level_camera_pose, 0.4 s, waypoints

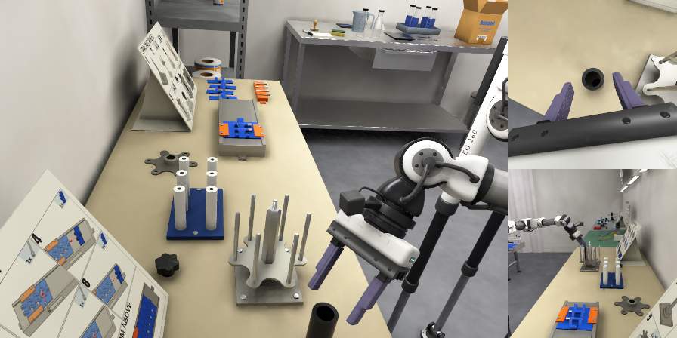R 147 421 351, -44 82 -35, -63 0 78, 62. Camera 546, 4 52 85, 100 -7 0
R537605338456582465437500578062

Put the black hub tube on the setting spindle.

R534614335
